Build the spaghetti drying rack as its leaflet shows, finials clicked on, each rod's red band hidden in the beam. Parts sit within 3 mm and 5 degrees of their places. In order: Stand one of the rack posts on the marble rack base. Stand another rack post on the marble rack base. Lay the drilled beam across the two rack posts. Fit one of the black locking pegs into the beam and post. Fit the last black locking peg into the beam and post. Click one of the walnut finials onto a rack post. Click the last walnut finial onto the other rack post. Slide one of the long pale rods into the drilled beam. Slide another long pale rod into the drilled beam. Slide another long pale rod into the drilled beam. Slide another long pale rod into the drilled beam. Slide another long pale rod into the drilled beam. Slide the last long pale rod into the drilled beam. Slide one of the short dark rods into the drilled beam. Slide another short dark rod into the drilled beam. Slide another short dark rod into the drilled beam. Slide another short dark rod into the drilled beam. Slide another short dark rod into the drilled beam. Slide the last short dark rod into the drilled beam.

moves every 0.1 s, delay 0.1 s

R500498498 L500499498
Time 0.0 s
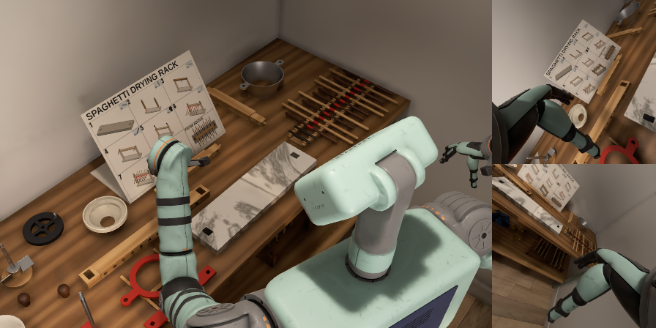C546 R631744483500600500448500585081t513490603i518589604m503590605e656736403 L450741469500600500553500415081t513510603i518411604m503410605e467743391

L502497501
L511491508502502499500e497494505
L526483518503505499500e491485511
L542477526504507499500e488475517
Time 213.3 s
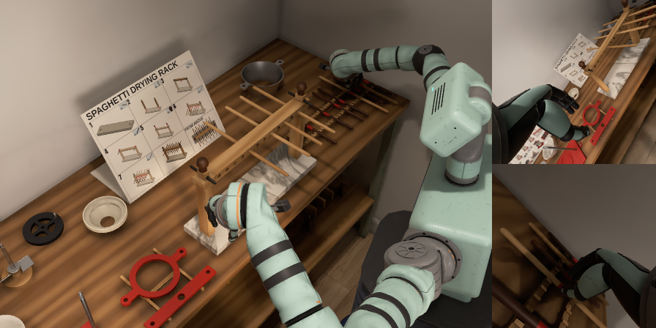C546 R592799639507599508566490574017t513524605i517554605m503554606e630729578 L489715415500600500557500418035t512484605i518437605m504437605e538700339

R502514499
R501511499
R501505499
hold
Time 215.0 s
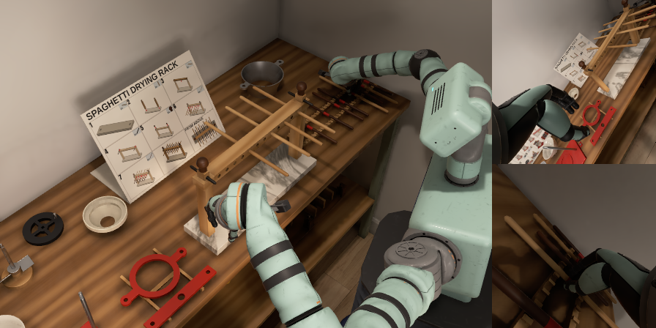C546 R592805639508599508566489574006t512532605i518551607m503550607e629732578 L489715414500600500557500418035t512484605i518437605m504437605e538700339

R501497500
R501489500
R501479499
R501470498500494500500
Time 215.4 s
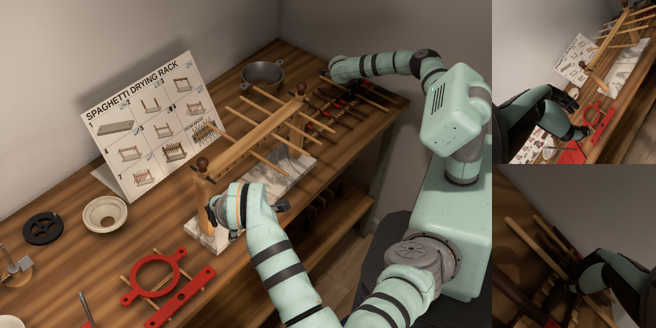C546 R592802639507599508566489574006t512533605i517551607m503550607e630730578 L489715415500600500557500418035t512484605i518437605m504437605e538700339

R501463497500487500500
R501458494500484500500
R501457492500483500500
R500458490500482500500
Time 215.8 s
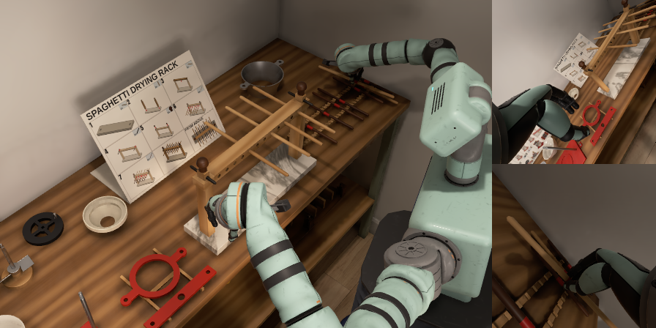C546 R592787637506599510551489586006t512533605i517551607m503550607e641718578 L489715415500600500557500418035t512484605i518437605m504437605e538700339

R499459487499482500500
R497460483499482500500
R497461480500482500500
R496462477500482500500
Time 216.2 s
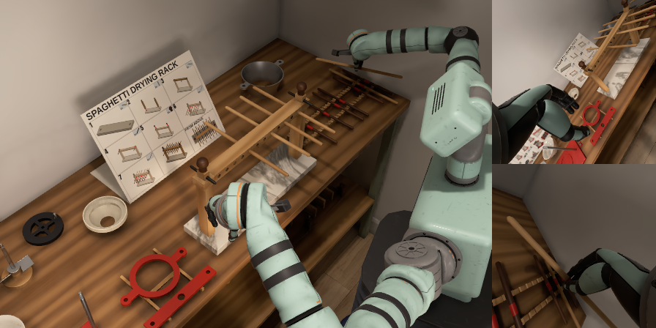C546 R591769631503599511525488596006t512533605i517551607m503550607e652707574 L489715415500600500557500418035t512484605i518437605m504437605e538700339

R495464474499481500500
R494467471499481500500
R493469470499482500500
R492471469499482500500
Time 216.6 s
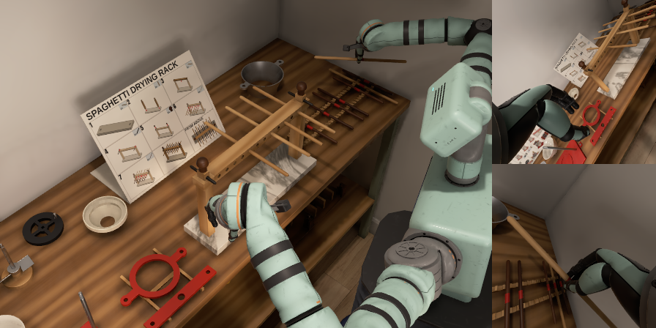C546 R589755620500599512498488599006t512533605i517551607m503550607e661699568 L489715415500600500557500418035t512484605i518437605m504437605e538700339

R492472467499482500500
R491473466499482500500
R490474466499481500500e512496492
R490475466499481501500
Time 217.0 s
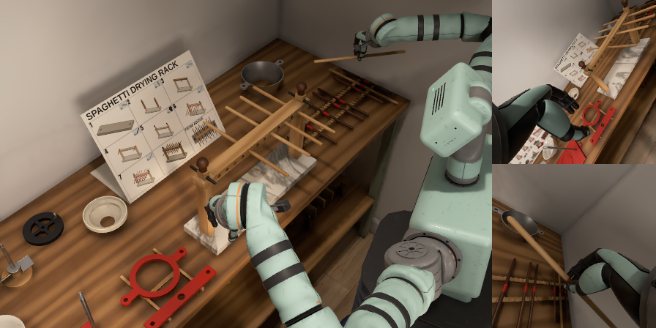C546 R585743605498599512471488595006t512533605i517551607m503550607e667695563 L489715415500600500557500418035t512484605i518437605m504437605e538700339

R489476465499482501500
R488477465499482500500
R488479464499481500500
R488479464500481500500
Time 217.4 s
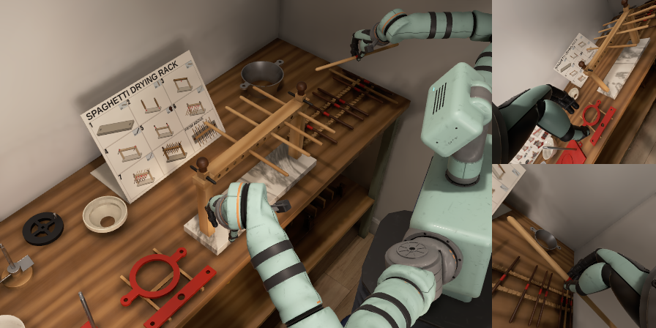C546 R580734590494599510446488583006t512533605i517551607m503550607e670694561 L489715414500600500557500418035t512484605i518437605m504437605e538700339

R487479464500482500500
R486481463499482500500
R486482463499481500500
R486483462499481500500
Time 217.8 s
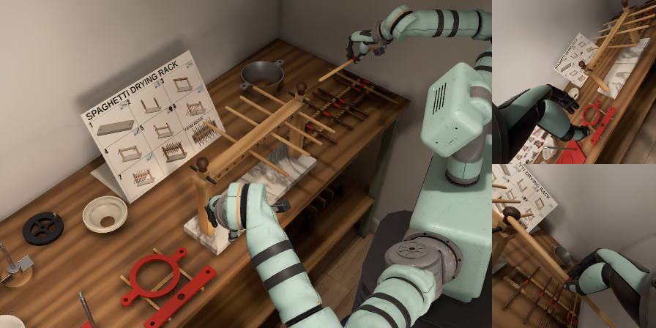C546 R575726576492599509428488568006t512533605i517551607m503550607e669694561 L489715414500600500557500418035t512484605i518437605m504437605e538700339

R486484462499481501500
R486485462499481501500
R485486461499481500500
R484488461499481500500
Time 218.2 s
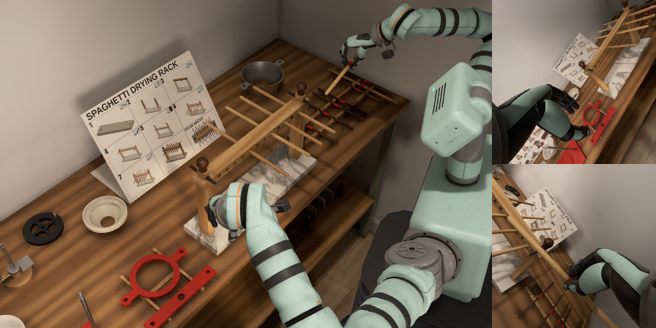C546 R568719558490599507410488542006t512533605i517551607m503550607e662696566 L489715414500600500557500418035t512484605i518437605m504437605e538700339

R484489461499481500500
R484491461499482500500
R484493460499482500500e466501511
R484496460499481500500e465501509
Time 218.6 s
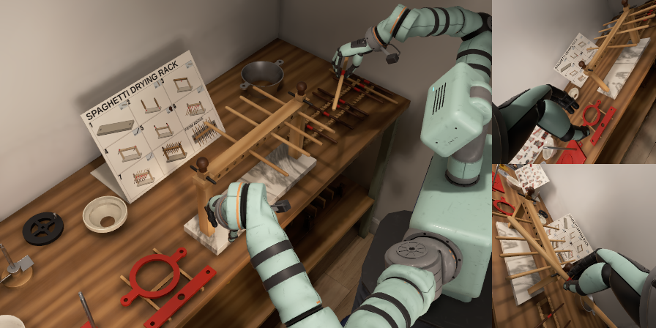C546 R561716541489599503402489516006t512533605i517551607m503550607e648697572 L489715415500600500557500418035t512484605i518437605m504437605e538700339

R484497460500481501500
R484499461500482501500
R484501461499482500500
R484505461499481500500
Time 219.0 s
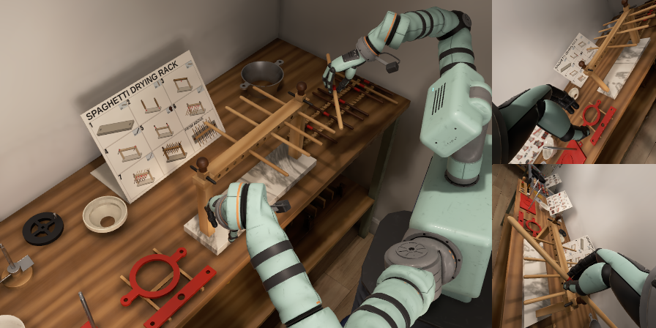C546 R554716523489599501401489488006t512533605i517551607m503550607e631698574 L489715414500600500557500418035t512484605i518437605m504437605e538700339

R484508462499481500500
R484510463499482500500
R484512464499482501500
R484514465500482501500
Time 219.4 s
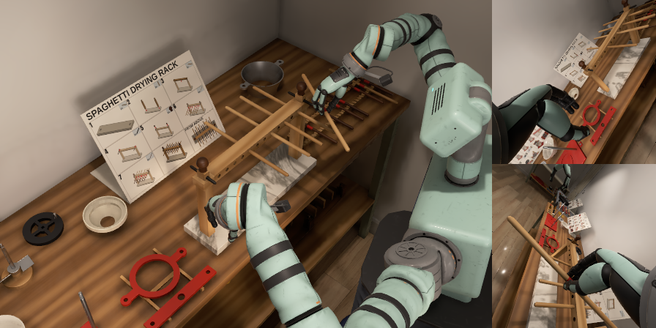C546 R546720507490599497408489461006t512533605i517551607m503550607e613702573 L489715414500600500557500418035t512484605i518437605m504437605e538700339

R485516465500482501500
R485518466499482500500
R484520467499482500500
R484523467500484501500
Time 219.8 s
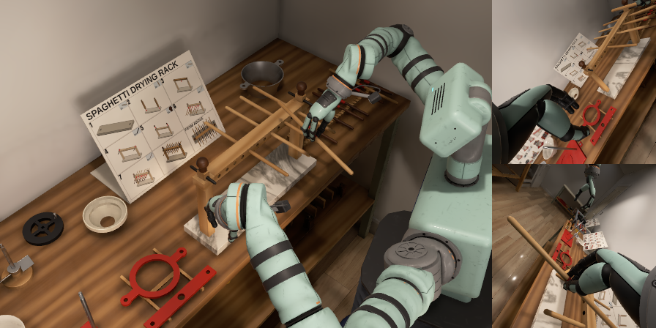C546 R539727491491599494423490438006t512533605i517551607m503550607e595710568 L489715414500600500557500418035t512484605i518437605m504437605e538700339

R483525466500486501500
R482527465499490500500
R482529467499494500500
R484527473
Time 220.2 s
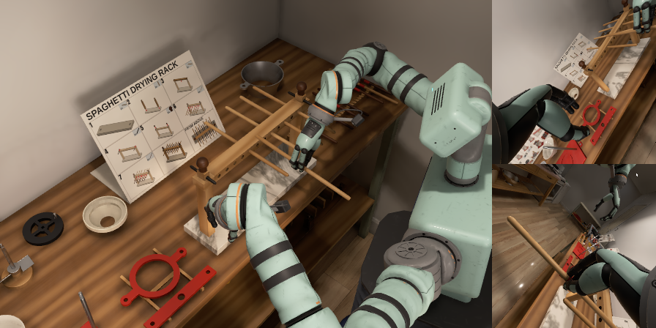C546 R531739476493599493435490424006t512533605i517551607m503550607e580719558 L489715414500600500557500418035t512484605i518437605m504437605e538700339

R487522479
R490516488e489517488
R493510495
R497504498
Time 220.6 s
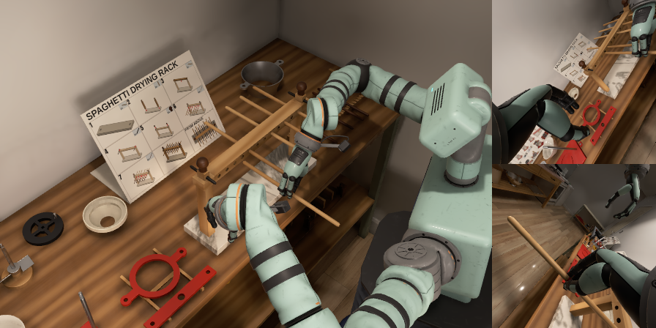C546 R525748467493599493436490424006t512533605i517551607m503550607e575725552 L488715414500600500557500418035t512484605i518437605m504437605e538700339

hold
hold
R501499501
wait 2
R502498501
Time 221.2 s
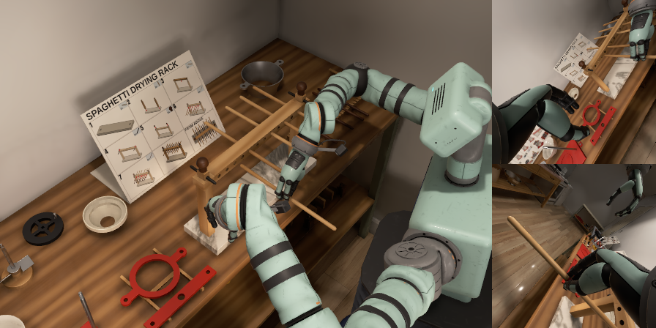C546 R525749467492599492436489424006t512533605i517551607m503550607e575726552 L489715414500600500557500418035t512484605i518437605m504437605e538700339

R502498502
hold
hold
hold
R499500503500499500500
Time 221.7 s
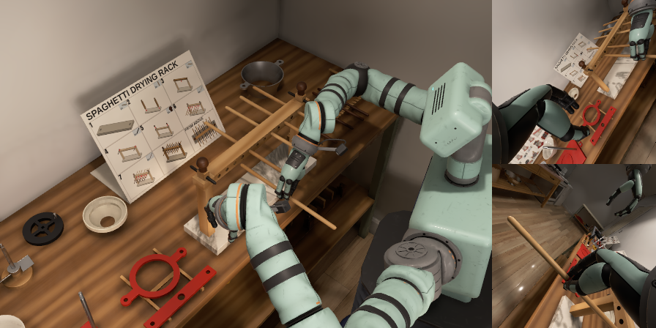C546 R525749468492599492436489424006t512533605i517551607m503550607e575726553 L489715414500600500557500418035t512484605i518437605m504437605e538700339

R496500506499497500500
R497499505
hold
hold
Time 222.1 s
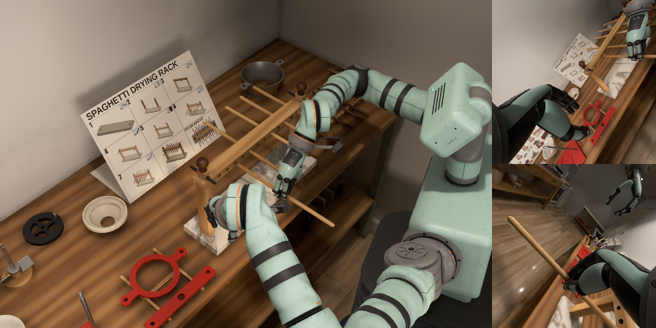C546 R523750469493599491438489422006t512533605i517551607m503550607e575727553 L488715414500600500557500418035t512484605i518437605m504437605e538700339

hold
hold
hold
R502499500
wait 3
R498499503
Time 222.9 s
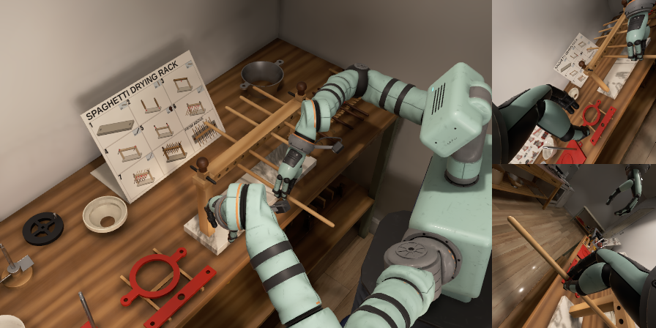C546 R523750469492599491438489422006t512533605i517551607m503550607e575727553 L489715414500600500557500418035t512484605i518437605m504437605e538700339

R495499506
R494499507
R495499507
R496498506
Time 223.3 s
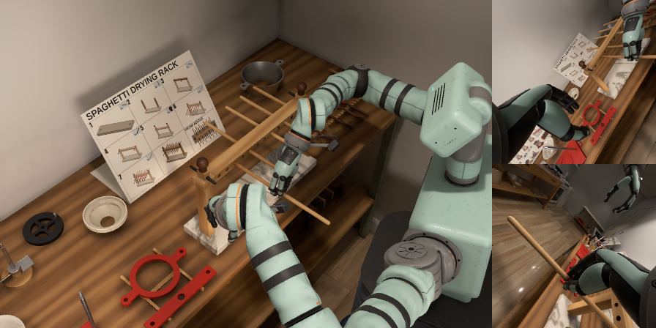C546 R520750471492599491438489422006t512533605i517551607m503550607e576728553 L489715414500600500557500418035t512484605i518437605m504437605e538700339

R497498504
hold
R500499501
R501499501
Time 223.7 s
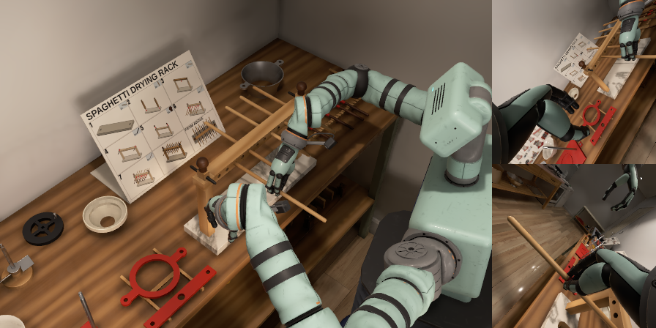C546 R519750472492599491438489422006t512533605i517551607m503550607e576728553 L489715414500600500557500418035t512484605i518437605m504437605e538700339

hold
R501498501
R497498505500500499500
R491497510
R486498515
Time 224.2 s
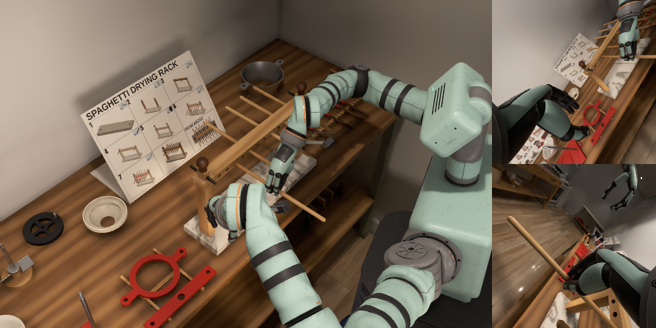C546 R517750474493599491438489422006t512533605i517551607m503550607e576728553 L489715414500600500557500418035t512484605i518437605m504437605e538700339

R482498518
R478498521
R476499523
R477499522
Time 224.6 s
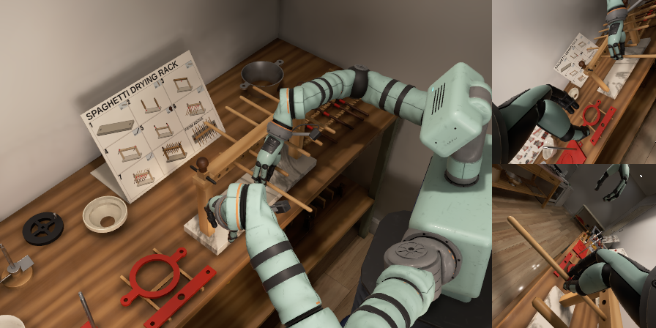C546 R508750482494599491438489422006t512533605i517551607m503550607e575729552 L489715414500600500557500418035t512484605i518437605m504437605e538700339

R479498520
R484498515
R490499510
R496499505
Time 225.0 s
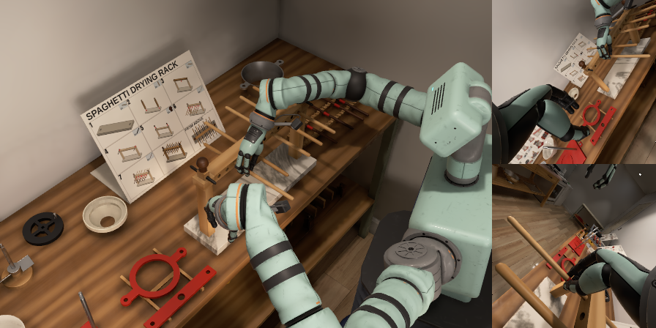C546 R499750489494599491438489422006t512533605i517551607m503550607e573729550 L488715414500600500557500418035t512484605i518437605m504437605e538700339

hold
R502498501
hold
Rt499503499i500497499m500497499
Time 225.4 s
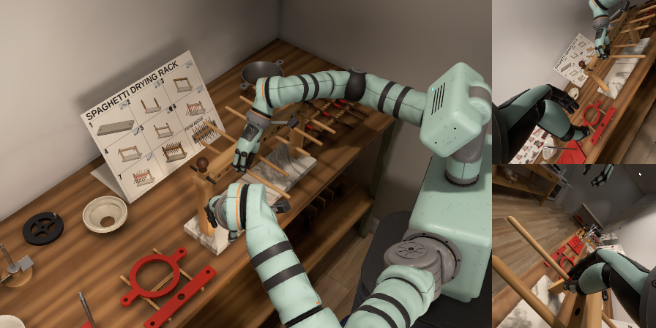C546 R498750490493599491438489422006t512533605i517551607m503550607e573729551 L489715414500600500557500418035t512484605i518437605m504437605e538700339

Rt500501500i500499500m500499500
Rt500499500i500501500m500501500
Ri500502500
Rt500499500i500502500m500502500
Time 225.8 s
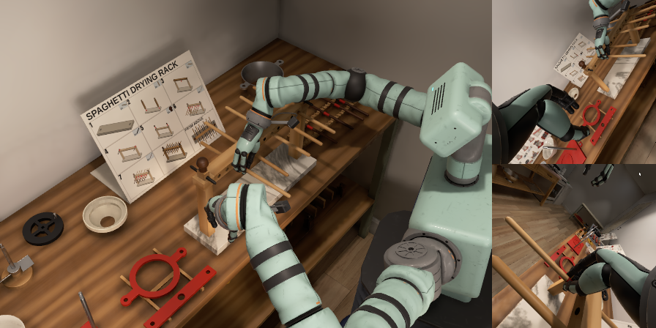C546 R498750490493599491438489422008t512531605i517552607m503551607e573729551 L489715414500600500557500418035t512484605i518437605m504437605e538700339

Rt500498500i500503500m500503500
Rt500494499i500505499m500505499
Rt500494499i500503499m500503498
Ri500501499
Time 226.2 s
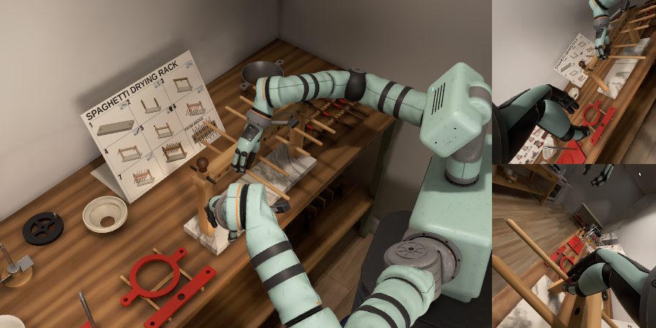C546 R498750490493599491438489422015t512527605i517556606m503555607e573729551 L489715414500600500557500418035t512484605i518437605m504437605e538700339

Ri500499499m501499499
R502499499t501499500
R507499495
R513499490i501499500
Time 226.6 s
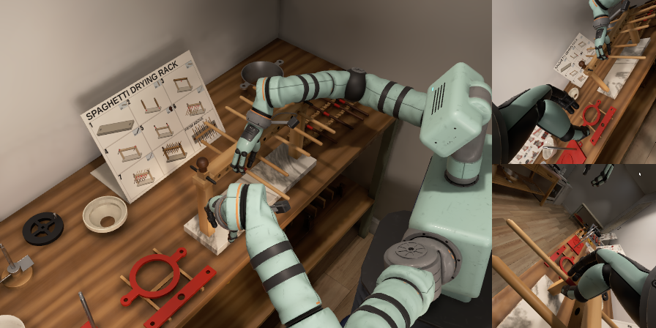C546 R499750490493599491438489422018t512524604i517555605m504555605e574729551 L489715414500600500557500418035t512484605i518437605m504437605e538700339

R517499486
R518500484
R515500487
R511499492
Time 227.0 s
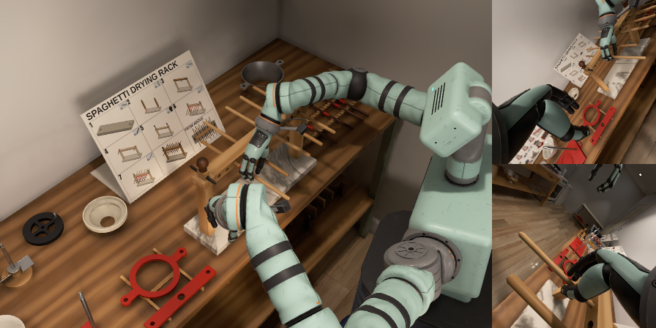C546 R505750484493599492438489422018t513524604i518554605m504555605e575729552 L489715414500600500557500418035t512484605i518437605m504437605e538700339

R506499496
R503499499
hold
hold
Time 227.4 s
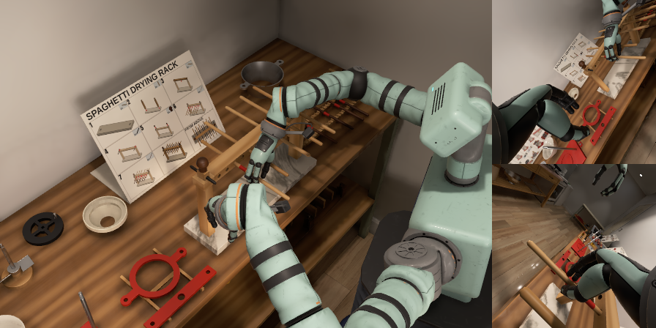C546 R507750482493599491438489422018t513524604i518554605m504555605e575729552 L489715414500600500557500418035t512484605i518437605m504437605e538700339

Rt500503500i500498500m499497500
hold
Rt500504500i500498500
Rt500504500i500498500m500497500
Rt500504500i500498500
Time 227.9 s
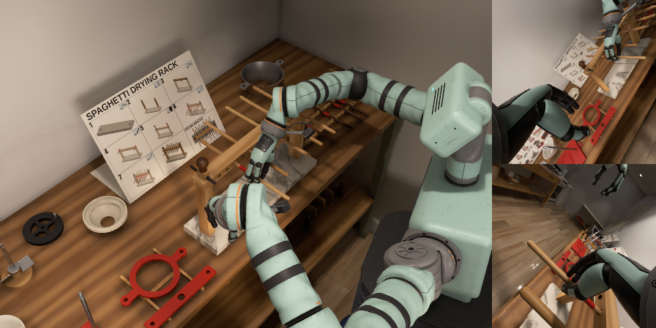C546 R507750482493599491438489422011t513528604i518552605m503552605e575729552 L489715414500600500557500418035t512484605i518437605m504437605e538700339

Rt500504500i500498500m500497500
Rt500505499i500498500m500497500
Rt500506499i500498500
Rt500507498m501497500
Rt500508498i500498500
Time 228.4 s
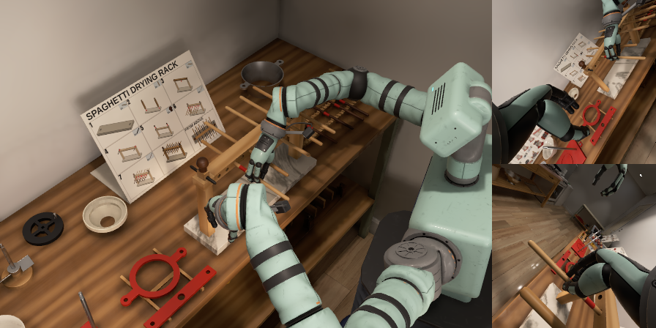C546 R507750482493599491438489422007t513531605i518551606m503550606e575729552 L489715414500600500557500418035t512484605i518437605m504437605e538700339

Rt500508498
Rt499508498m501495498
R501498500500500499500t499509498
R502497501499499498500
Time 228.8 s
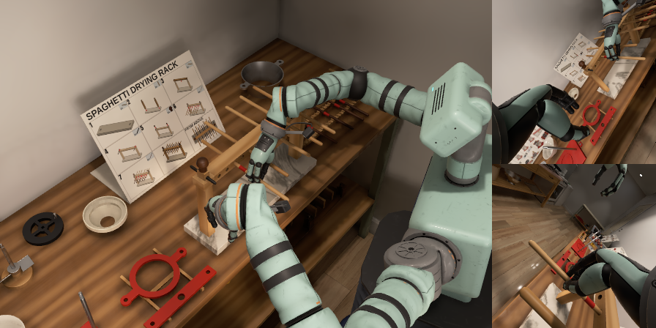C546 R507750482494599491438489422006t513532605i518551606m504550607e575729552 L489715414500600500557500418035t512484605i518437605m504437605e538700339

R501495502497499498500
R497496506498499499500
R494498508
R491499510
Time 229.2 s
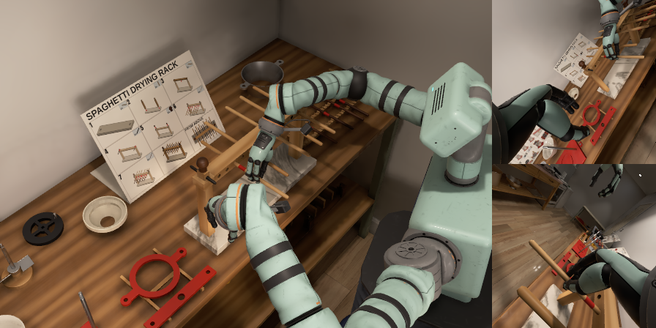C546 R506749483496599489439489421006t513533605i518551606m505550607e574729552 L489715414500600500557500418035t512484605i518437605m504437605e538700339

R490498511
R490498511
R490498510
R492499509
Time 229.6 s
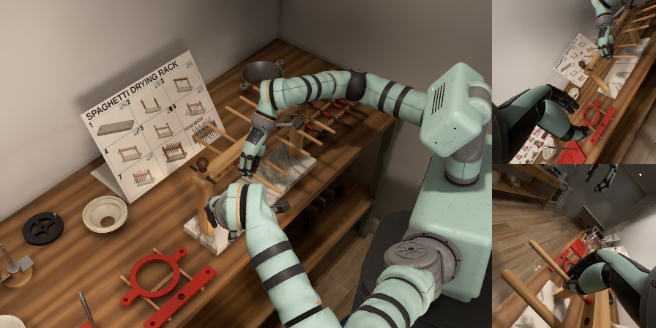C546 R501749488497599489439489421006t513533605i518551606m505550607e573729550 L489715414500600500557500418035t512484605i518437605m504437605e538700339

R494499507
hold
hold
hold
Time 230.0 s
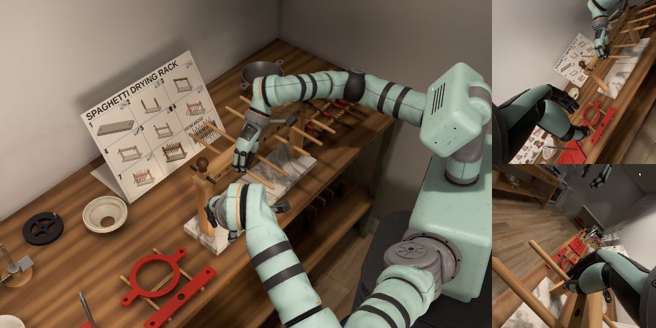C546 R498750490496599489439489421006t513533605i518551606m505550607e573729550 L489715414500600500557500418035t512484605i518437605m504437605e538700339

Rt499501499i500499500m500497499
Rt501500500i500499500m500499500
Rt500499500i500501500m500501500
Rt500499500i500502500m500502500
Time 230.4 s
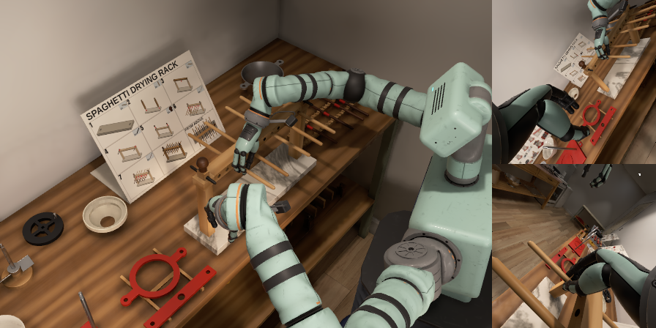C546 R498750490496599489439489421008t513531605i518552606m505551607e573729550 L489715414500600500557500418035t512484605i518437605m504437605e538700339

Rt500499500i500503500m500503500
Rt500498500i500503500m500503500
Rt500493499i500505499m500504499
Rt500494499i499502499m499502498
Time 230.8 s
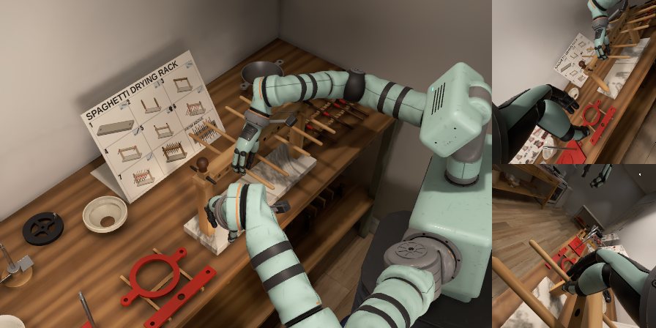C546 R498750490496599489439489421014t513528605i518555606m505554607e573729550 L489715414500600500557500418035t512484605i518437605m504437605e538700339

Ri499499500m499500499
Rt500499500i500498500
R501493501i500498500
R501484501
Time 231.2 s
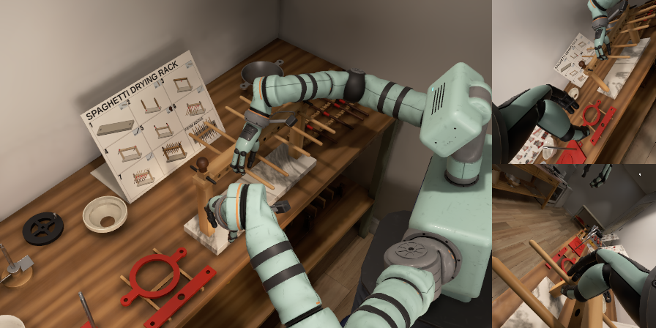C546 R498749490496599489439489421018t513524605i518555606m504555606e573728550 L489715414500600500557500418035t512484605i518437605m504437605e538700339

R504478504500503500500
R509477511500507500500
R516478523500513500500
R524477536500520500500
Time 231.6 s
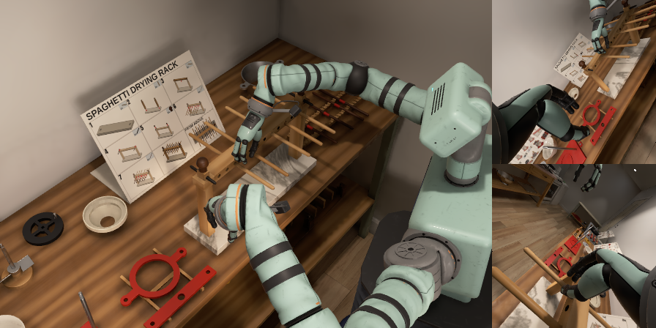C546 R501740495495599490431489429017t513525605i518554606m504554606e577723555 L488715414500600500557500418035t512484605i518437605m504437605e538700339

R530476545500524499500
R532477549500526499500
R532479550500526499500
R533482550501526499500
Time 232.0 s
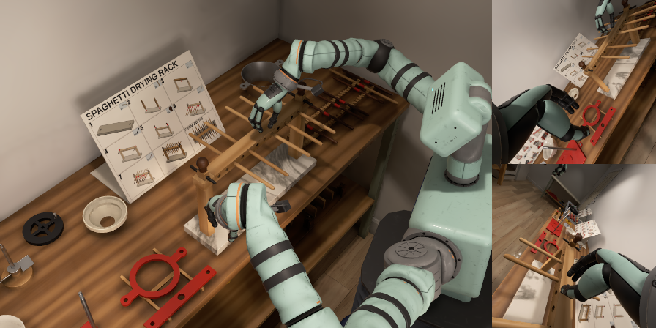C546 R514730516492599492409489460017t513525605i518554606m504554606e596714568 L489715414500600500557500418035t512484605i518437605m504437605e539700339

R533484550501527499500
R533486551500527499500
R534488552500526499500
R535491552500526499500
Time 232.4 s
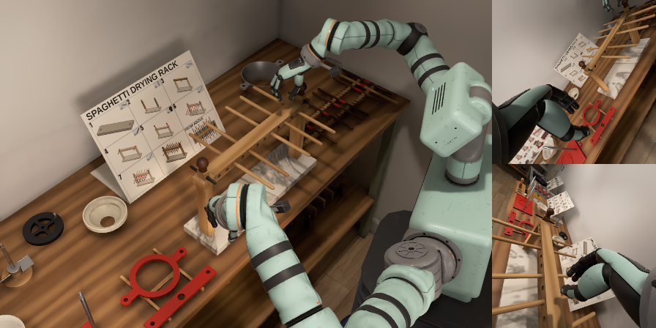C546 R528725539490599496401490499017t513525605i518554606m504554606e617706575 L489715414500600500557500418035t512484605i518437605m504437605e538700339

R535495552501527499500
R535499552501527498500
R535503552500527498500
R535507551501527499500
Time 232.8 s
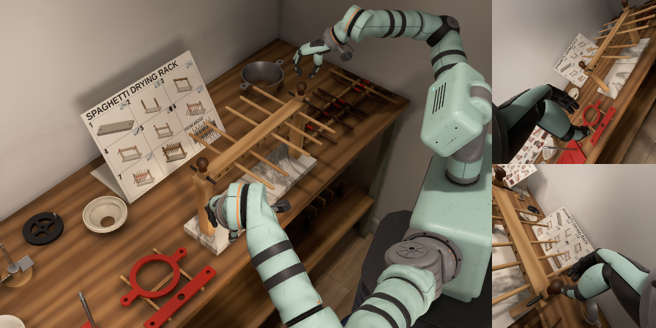C546 R542725562490600500408491538017t513525605i518554606m504554606e637702575 L489715414500600500557500418035t512484605i518437605m504437605e538700339

R534511550501527499500
R534514550501527499500
R534519549501527499500
R534522547501527499500
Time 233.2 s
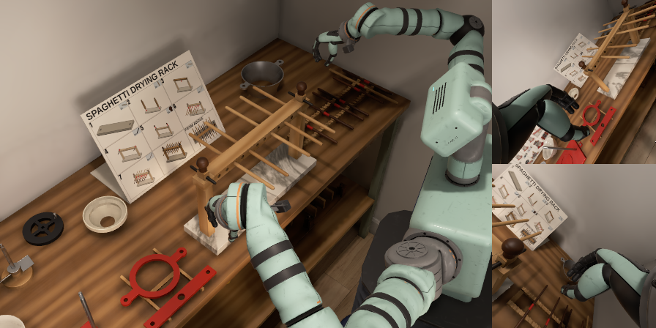C546 R556731584492600504431491571017t513525605i518554606m504554606e651701572 L489715414500600500557500418035t512484605i518437605m504437605e538700339

R533525546501527499500
R532528545501527499500
R532531544501527499500
R532533543501527499500
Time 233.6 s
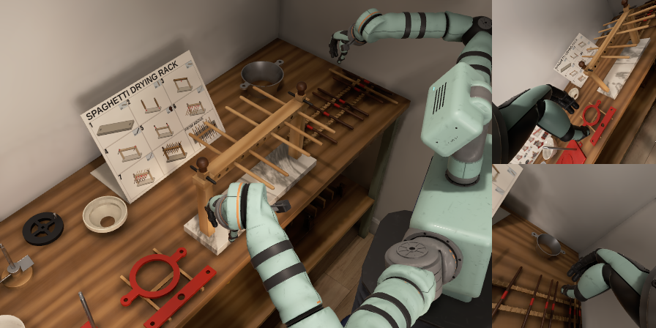C546 R570744603495600507464491593017t513525605i518554606m504554606e656701571 L489715414500600500557500418035t512484605i518437605m504437605e538700339

R531534542501527499500
R530535541501527499500
R529537540501527499500
R529538540501527499500
